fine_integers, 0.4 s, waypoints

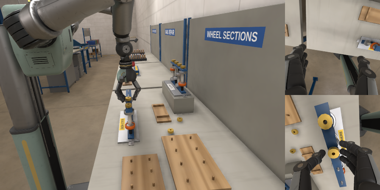R 394 -97 176, 1 0 -100, -97 25 -1, 36, tips 0 -27 145, 23 26 147, 0 26 146, -23 26 147. L 425 331 301, 1 0 -100, 0 -100 0, 126, tips 0 76 145, 23 -74 147, 0 -74 147, -23 -74 147. Base. Camera 332 -915 488, 15 93 -35, 98 -17 -5
39357,-9722,17623,-19221,24774,-139,3609,0,-2745,14497,2303,2565,14660,0,2634,14646,-2303,2567,14691,42480,33110,30135,-31403,-14,-79,12610,0,7574,14486,2303,-7404,14655,0,-7404,14655,-2303,-7404,14655,0,0,0

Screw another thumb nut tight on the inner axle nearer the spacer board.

39307,-9555,17597,-28083,14004,-82,3606,0,-2757,14461,2303,2457,14590,0,2706,14620,-2303,2538,14655,42482,33075,30134,-31417,-16,18,12610,0,7574,14486,2303,-7404,14655,0,-7404,14655,-2303,-7404,14655,-6,10,4
